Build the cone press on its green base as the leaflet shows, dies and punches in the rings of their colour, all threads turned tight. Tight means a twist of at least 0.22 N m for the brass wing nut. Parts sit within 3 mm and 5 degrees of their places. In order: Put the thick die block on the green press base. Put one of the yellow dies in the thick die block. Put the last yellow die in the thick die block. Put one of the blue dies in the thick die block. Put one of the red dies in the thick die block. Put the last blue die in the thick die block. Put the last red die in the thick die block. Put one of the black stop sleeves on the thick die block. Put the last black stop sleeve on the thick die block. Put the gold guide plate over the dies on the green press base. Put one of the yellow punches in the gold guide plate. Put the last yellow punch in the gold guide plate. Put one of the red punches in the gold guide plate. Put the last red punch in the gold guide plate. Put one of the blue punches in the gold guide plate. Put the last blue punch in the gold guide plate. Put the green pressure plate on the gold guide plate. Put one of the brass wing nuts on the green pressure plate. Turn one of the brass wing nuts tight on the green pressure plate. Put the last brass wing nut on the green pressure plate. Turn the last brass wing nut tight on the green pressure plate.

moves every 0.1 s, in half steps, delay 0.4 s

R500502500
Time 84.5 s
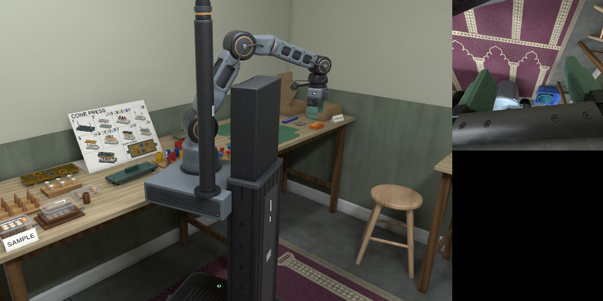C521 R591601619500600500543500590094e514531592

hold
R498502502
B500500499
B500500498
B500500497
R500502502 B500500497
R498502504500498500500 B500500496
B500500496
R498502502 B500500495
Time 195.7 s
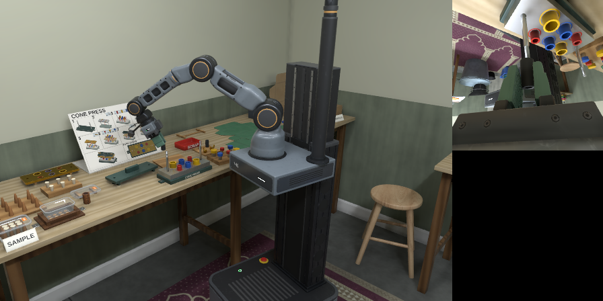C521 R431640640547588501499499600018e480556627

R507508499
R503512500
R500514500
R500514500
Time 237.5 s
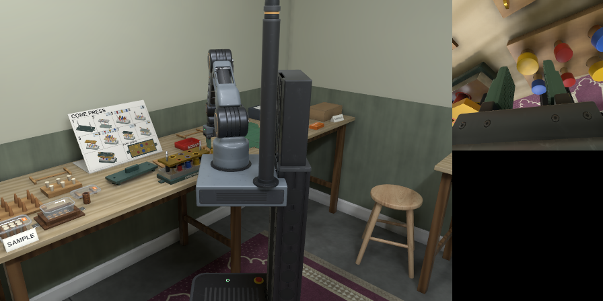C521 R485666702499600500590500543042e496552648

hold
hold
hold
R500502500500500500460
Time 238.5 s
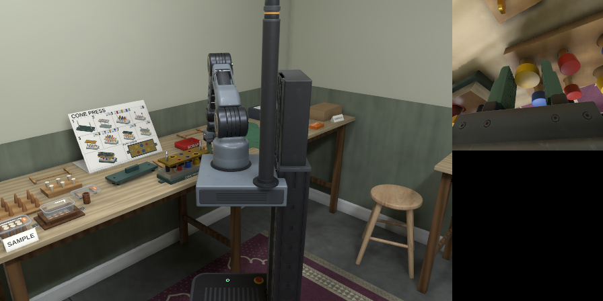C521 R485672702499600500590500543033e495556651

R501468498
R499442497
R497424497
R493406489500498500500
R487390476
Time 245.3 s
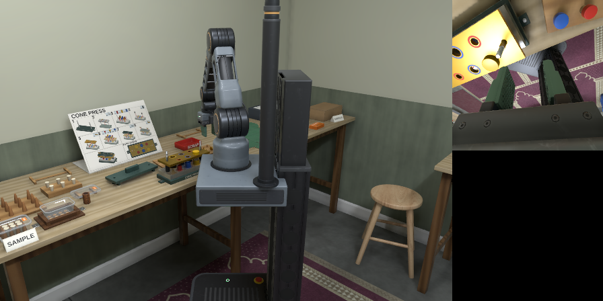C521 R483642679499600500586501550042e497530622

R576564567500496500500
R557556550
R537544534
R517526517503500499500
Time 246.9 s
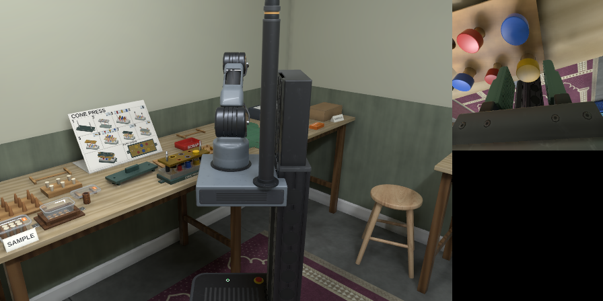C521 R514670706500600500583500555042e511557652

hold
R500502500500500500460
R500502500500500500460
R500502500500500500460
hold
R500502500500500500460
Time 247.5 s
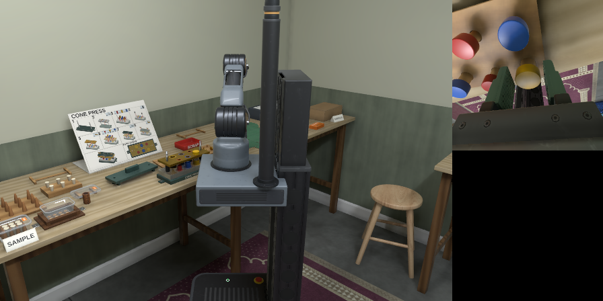C521 R514672706500600500583500555042e511558653

hold
hold
hold
R500488500
R500466500
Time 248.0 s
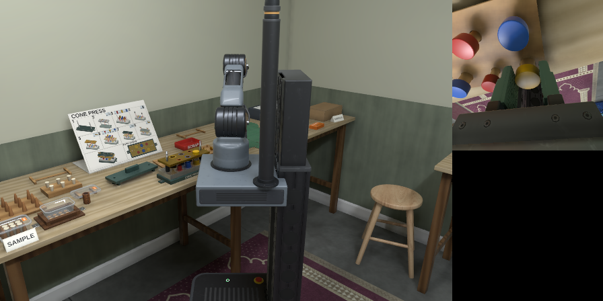C521 R514672706500600500583500555031e511558653

R495444496
R485428488
R466418477500498500500
R442414461
R420418444
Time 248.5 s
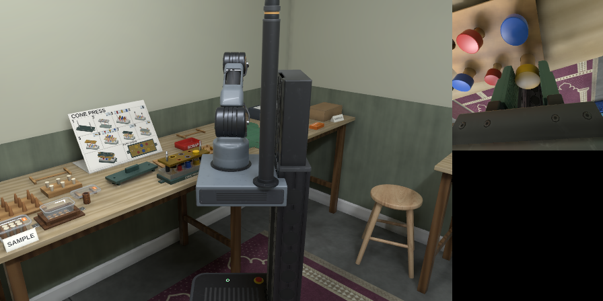C521 R514667706500600500583500555031e511555651

R408426436498498499500
R401438432498496499500
R396450428
R392460426499496502500
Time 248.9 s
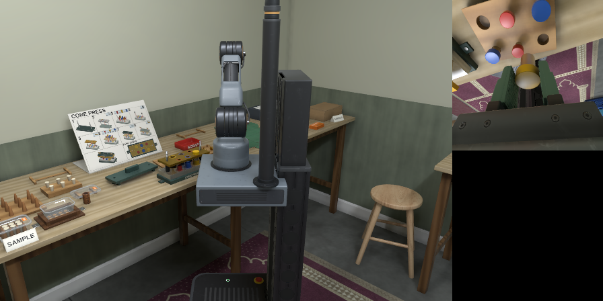C521 R503648698500600501583500556031e505540638

R391468424
R389478423
R385486422500498500500
R385498424500496500500
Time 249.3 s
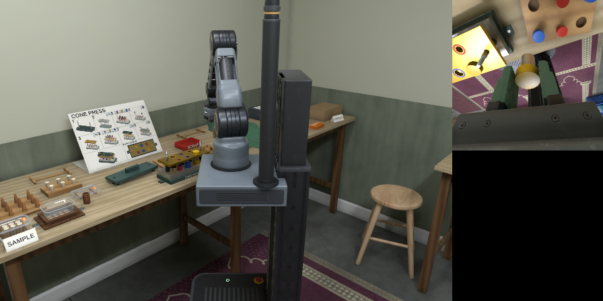C521 R485637685501600501582499558031e499532626

R387514422497496501500
R397536430
R411560439499498502500
R437572457
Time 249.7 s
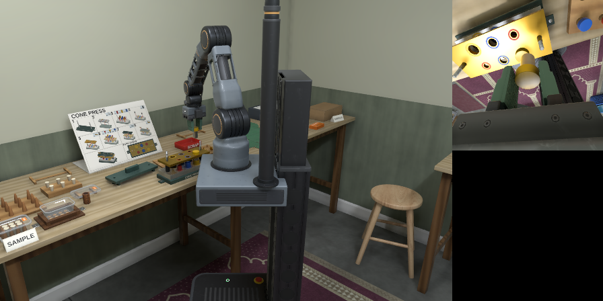C521 R462633669501600501581499559031e493528615

R466568477
R487548493
R496522499
R498506499
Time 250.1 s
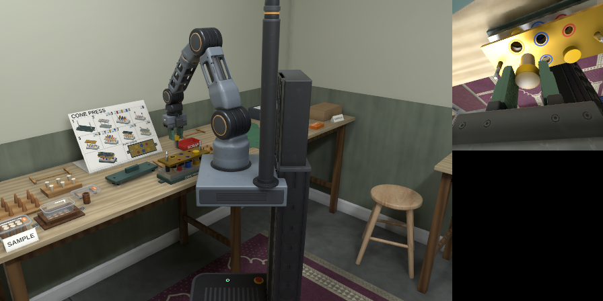C521 R442641655501600500579499561031e484530613

hold
hold
R500504500
R500508500
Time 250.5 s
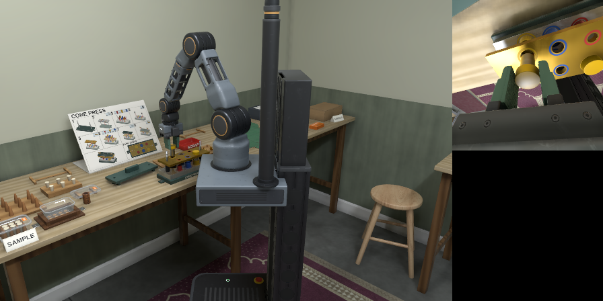C521 R440648654500600500579500561031e477534617

R500512500
R500514500
R500514500
R500512500
R500512500
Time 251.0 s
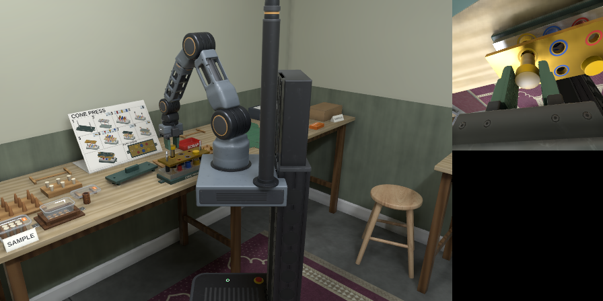C521 R440649654500600500579500561031e477534617

R500514500
R500514500
R500514500
R500514500
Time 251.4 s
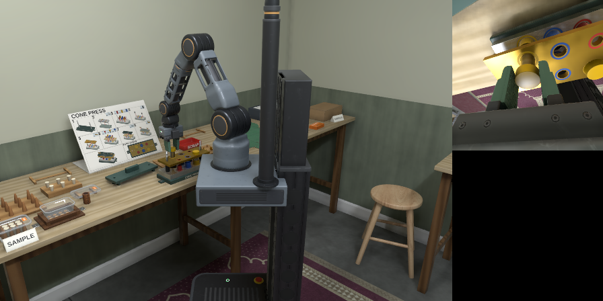C521 R440652654500600500579500561031e476535618

R500514500
R500514500
R500514500
R500512500
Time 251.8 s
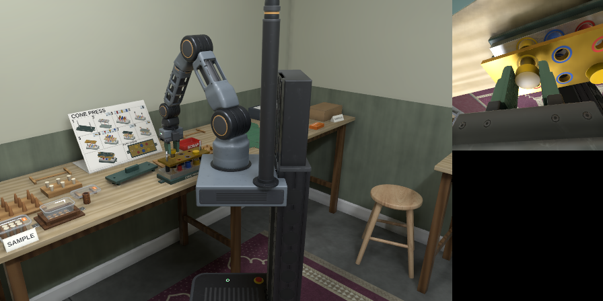C521 R440654654500600500579500561031e475536619

R500512500
R500514500
R500514500
R500510500
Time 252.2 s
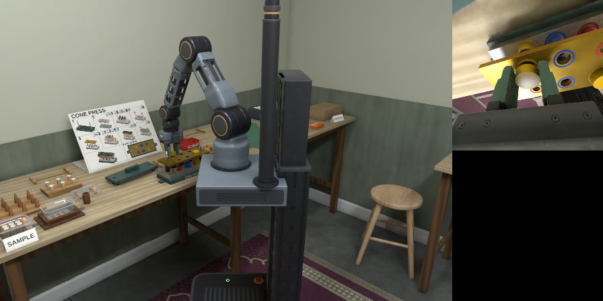C521 R440657654500600500579500561031e473537621

R500506500
hold
hold
R500502500
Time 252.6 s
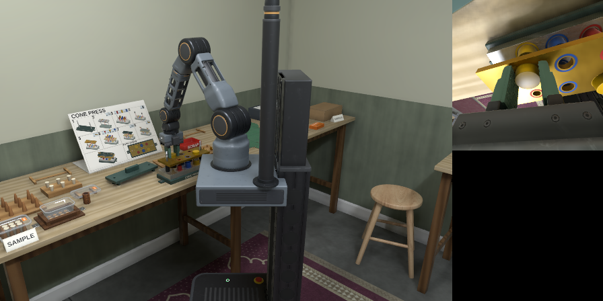C521 R440659654500600500579500561031e472539622

hold
hold
hold
R500502500500500500510
hold
R500504500
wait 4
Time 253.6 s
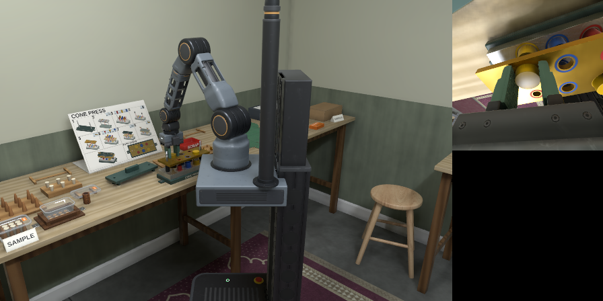C521 R440659654500600500579500561031e472539622

R500500500
R500494500
R500482500
R503468503
R512456508
R531448521
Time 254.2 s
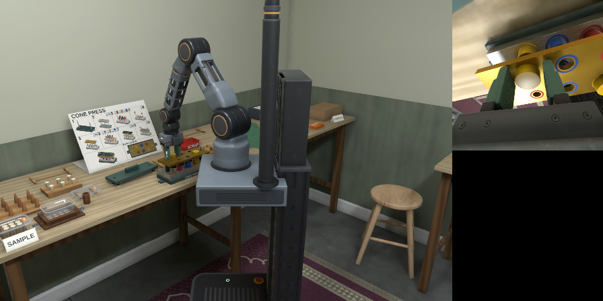C521 R440659654500600500579500561041e472539622

R559446542500502500500
R585454559500504500500
R601468569498506499500
R607482571499506497500
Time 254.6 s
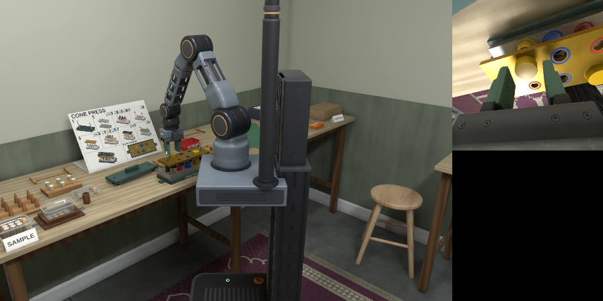C521 R441653655500600500579500561041e476536619

R610494574501504498500
R609504576501504498500
R609514576501506498500
R610526574501506498500
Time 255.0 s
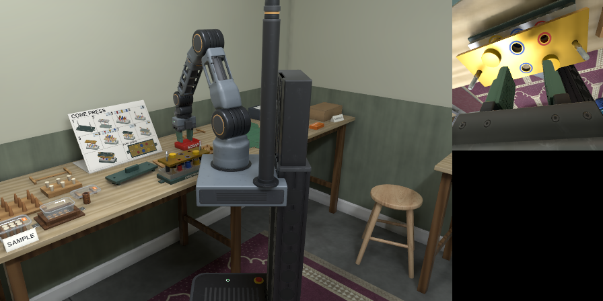C521 R456643665499600500581501559041e487531619

R608538574501506498500
R599550568
R583566559501504498500
R563572543
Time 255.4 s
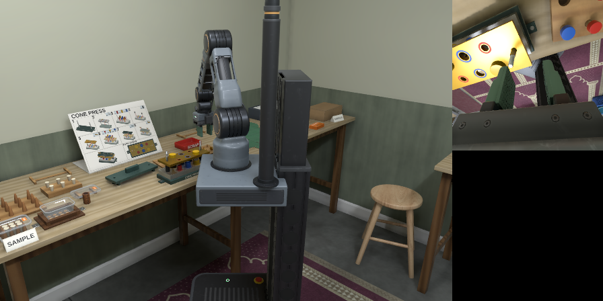C521 R478642681500600500583500556041e495532626

R538566526
R517550512502502501500
R505528504
hold
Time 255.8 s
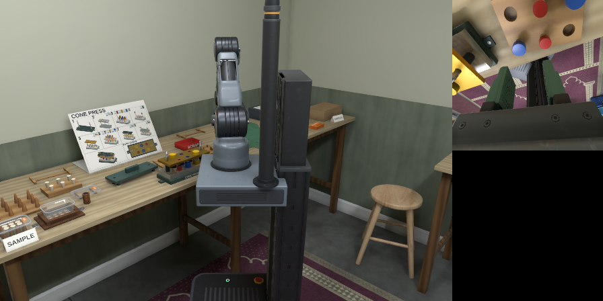C521 R498652695500600499585500553041e503541638

hold
R499518497501498498491
R499534497
R499544497500500500500
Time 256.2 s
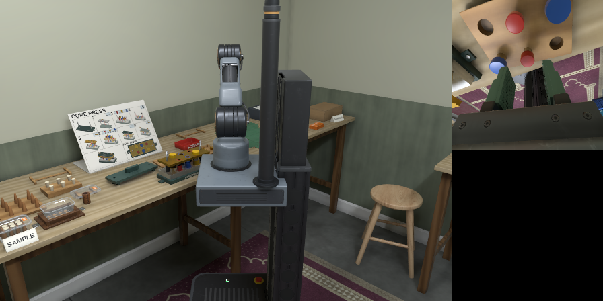C521 R504662699500600500586500552041e506547645

R500542500
R500536500
R500526500
R500514500
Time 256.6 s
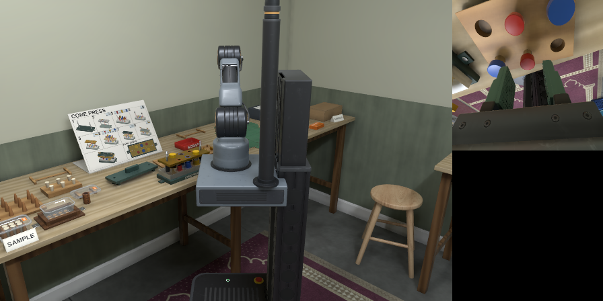C521 R503665698501600500585499552041e505549647

hold
hold
hold
R501502498500500500468
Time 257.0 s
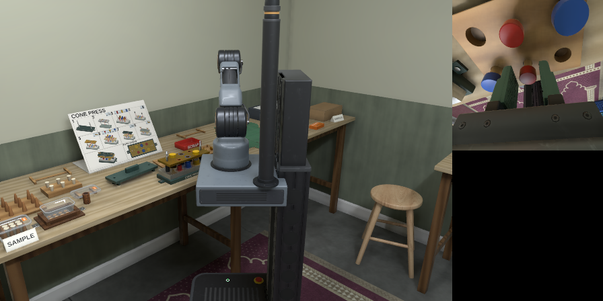C521 R503672698500600500585500552032e505553650

hold
R500502500
hold
hold
hold
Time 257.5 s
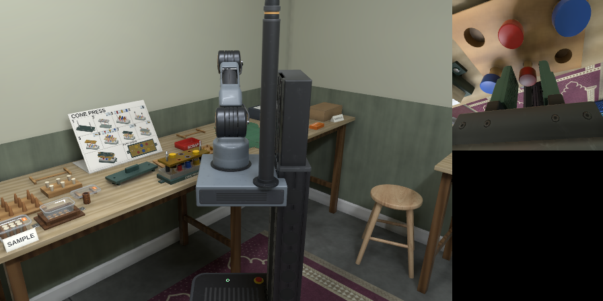C521 R504672698500600500585500552032e505554650

hold
hold
R500490500
R500468500
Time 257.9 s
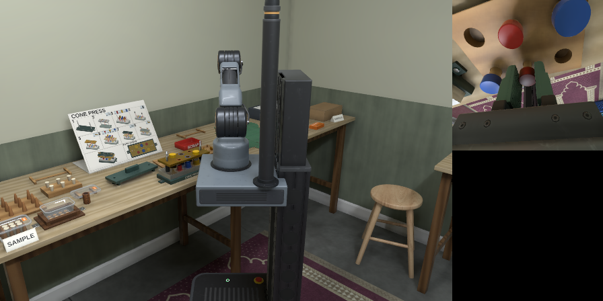C521 R503672698500600500585500552021e505554650

R496444499
R491428495
R475414487
R454402473
R433402462
R417412452498502499500
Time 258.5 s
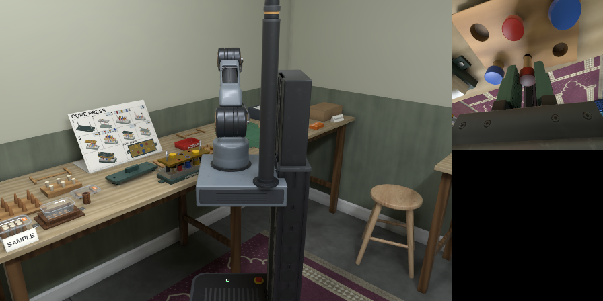C521 R503664698500600500585500552021e505547645

R407428446
R397444443
R392466439
R388494438499502502500
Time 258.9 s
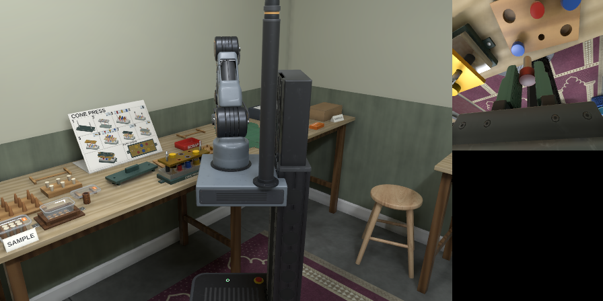C521 R495646693501600501585499552021e502537634

R401528444
R424560457
R450574472
R475570487
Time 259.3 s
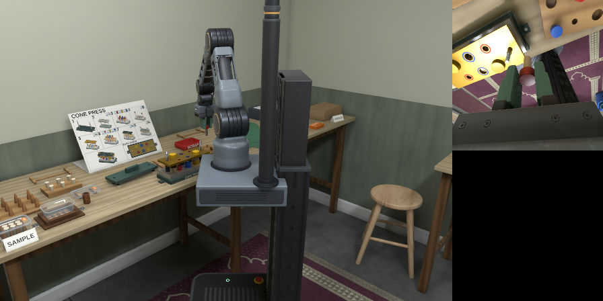C521 R474633681501600500586499551021e495530621

R491548495
R498524499
hold
R500502500
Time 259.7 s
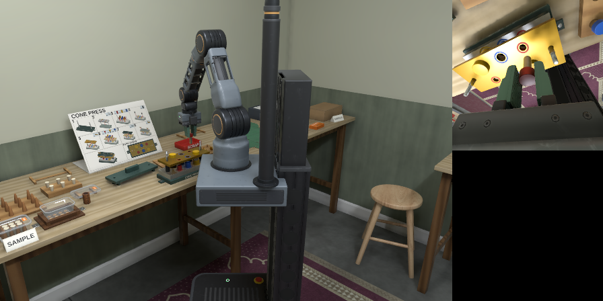C521 R458642672501600500586499551021e487532622

hold
R500504500
R500506500
R500510500
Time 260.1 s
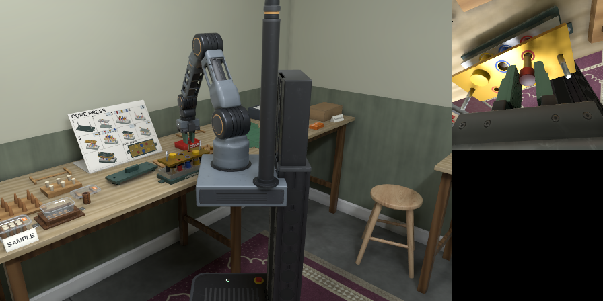C521 R457648671500600500586500551021e485535625

R500512500
R500514500
R500514500
R500514500
R500514500
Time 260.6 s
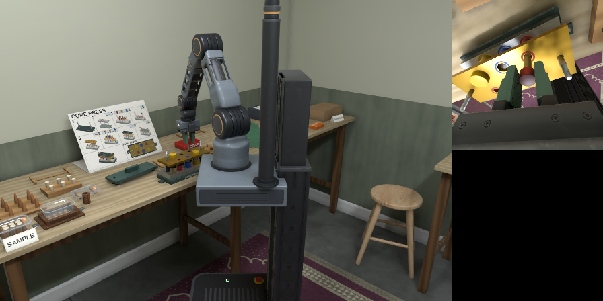C521 R457650671500600500586500551021e485535625

R500514500
R500514500
R500514500
R500514500
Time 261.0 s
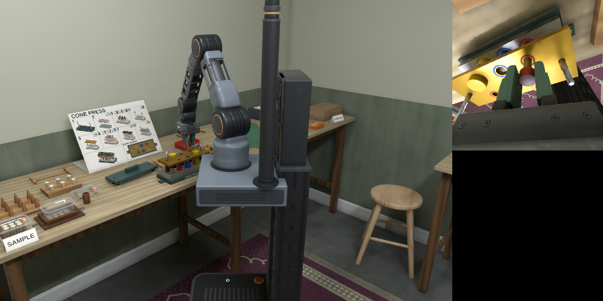C521 R457652671500600500586500551021e484536627

R500514500
R500514500
R500514500
R500514500
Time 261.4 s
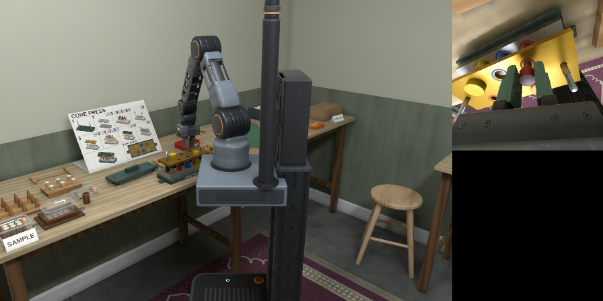C521 R457655671500600500586500551021e483538628

R500514500
R500514500
R500510500
R500506500
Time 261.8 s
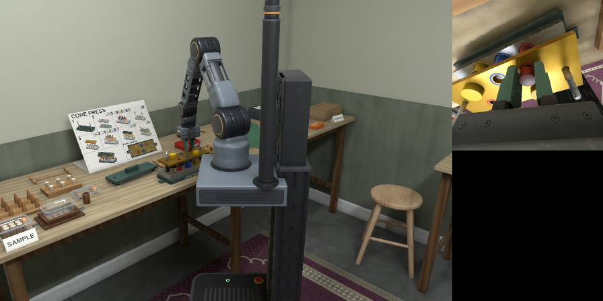C521 R457657671500600500586500551021e482539630

hold
hold
R500502500500500500510
hold
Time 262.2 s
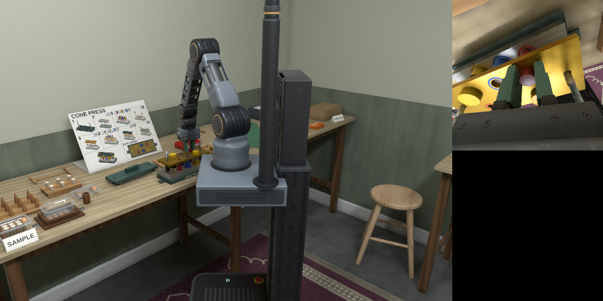C521 R457659671500600500586500551021e481540631

hold
hold
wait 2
R500494500
R500480500
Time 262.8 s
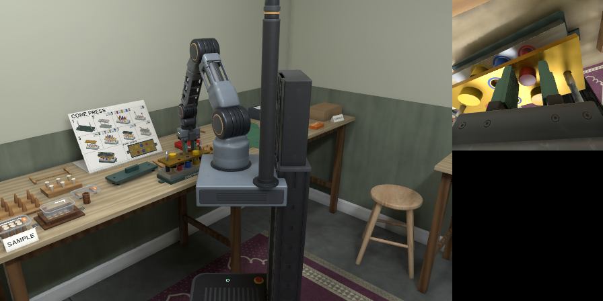C521 R457659671500600500586500551031e481540631

R501460503
R505442504
R519432519500502500500
R541434540
R566456565500502500500
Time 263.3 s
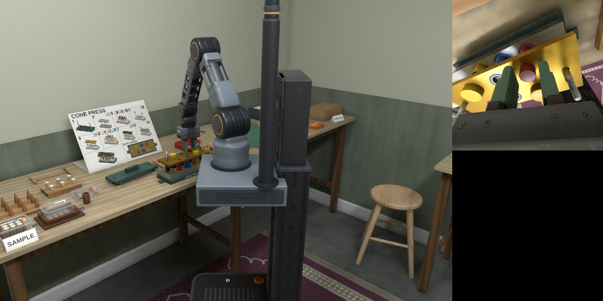C521 R457656671500600500586500551031e482539630

R587492585500504500500
R596526595
R596552595500504500500
R592566589
